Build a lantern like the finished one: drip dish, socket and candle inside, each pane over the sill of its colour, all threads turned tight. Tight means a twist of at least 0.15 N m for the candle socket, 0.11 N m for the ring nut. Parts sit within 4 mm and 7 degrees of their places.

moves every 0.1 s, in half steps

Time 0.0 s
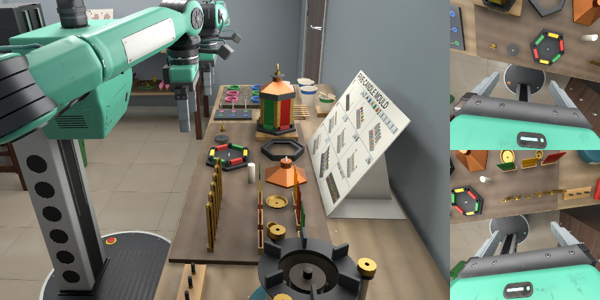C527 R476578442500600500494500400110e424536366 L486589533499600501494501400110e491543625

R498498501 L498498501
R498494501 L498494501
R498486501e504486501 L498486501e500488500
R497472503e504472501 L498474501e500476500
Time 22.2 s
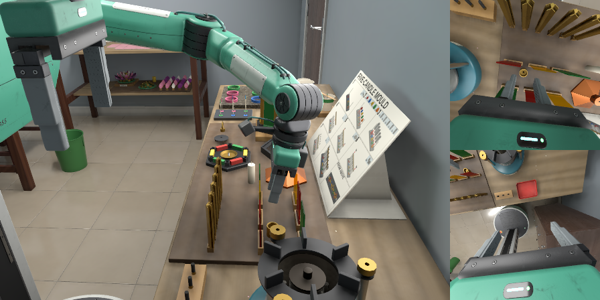C527 R456539347500600501491501400110e402497272 L521616418480598502510500600038e484541494

L498548500
L498554501e494526482
L500550502
L500540502
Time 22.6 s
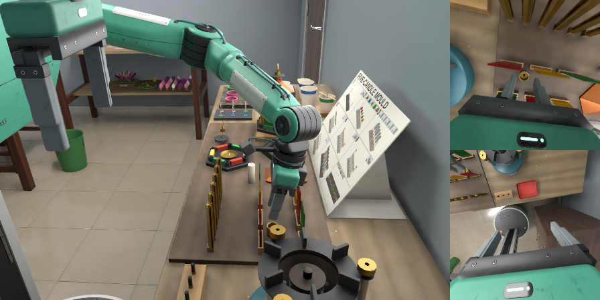C527 R456539347500600501491501400110e402497272 L521627418479598502510500600038e483546491

L497528503
L499512504
L498504501
hold
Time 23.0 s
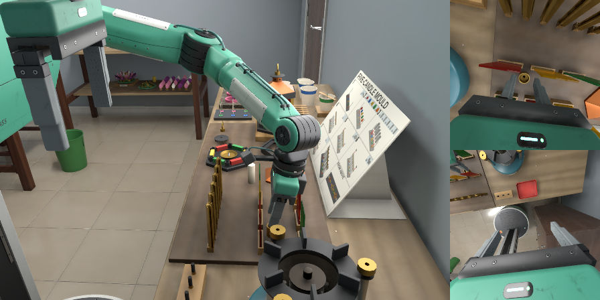C527 R456539347500600501491501400110e402497272 L521631418480598502510500600038e482549490

hold
hold
L498502501
L498508501
L498518501
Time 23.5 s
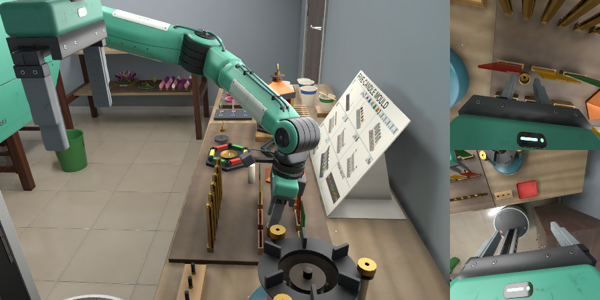C527 R456539347500600501491501400110e402497272 L521632418480598502510500600038e482549490

L500524502
L500522502
L498514501500500500462
hold
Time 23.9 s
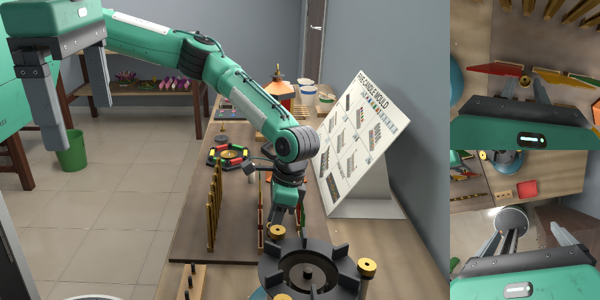C527 R456539347500600501491501400110e402497272 L521637418479598503510500599037e481552488

hold
hold
L500496502
L500490502
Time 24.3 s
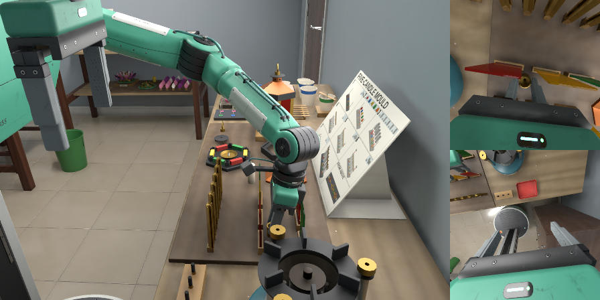C527 R456539347500600501491501400110e402497272 L521637418479598503510499600027e481552488

L498478501
L497450503e508474510
L497424503e513458514
L497404503e515450514
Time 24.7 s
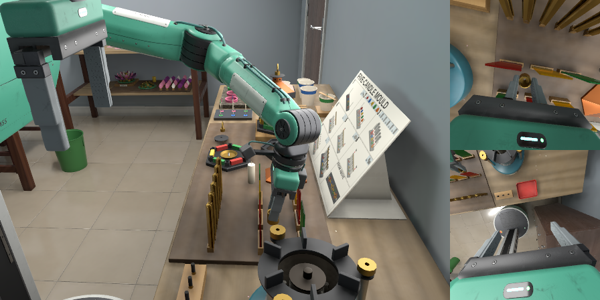C527 R456539347500600501491501400110e402497272 L521625418480598502510500600027e483546491

L497398505e512448517
L495404513500492502500
L491418527500482502500
L482444553500462500500
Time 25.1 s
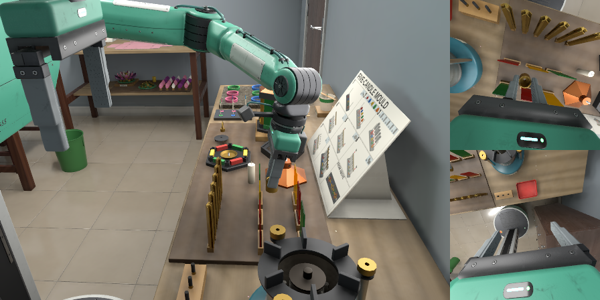C527 R456539347500600501491501400110e402497272 L520606421479598500500500600027e485536499

L476470580500444500500
L472488604498430501500e473494625
L469496616498420501500e460494634
L468500620500416502500e448498633
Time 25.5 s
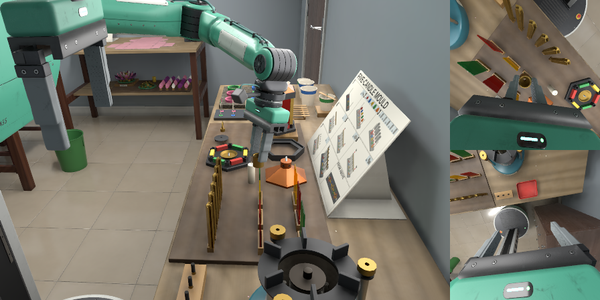C527 R456539347500600501491501400110e402497272 L514604444483598489447501585027e479534526

L468500618500418502500e437500626
L471498616500418502500e431494617
L471500616500418500500
L470502618500416500500
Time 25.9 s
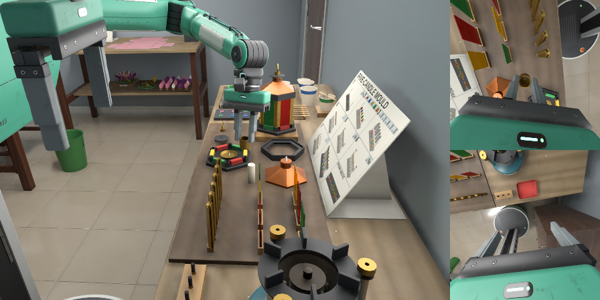C527 R456539347500600501491501400110e402497272 L508604469493598481408501538027e463533553

L472508621500416502500
L472524621500418502500
L472544621500418502500e408498572
L474566613500422500500e418500556
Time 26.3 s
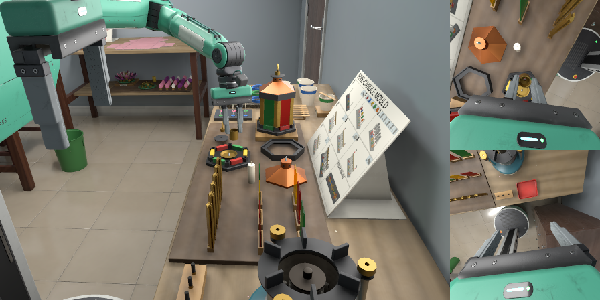C527 R456539347500600501491500400110e402497272 L502611495505598479403500477027e442532572

L476578603500428500500
L480574578500446500500
L487560552500466500500
L494538523500484500500
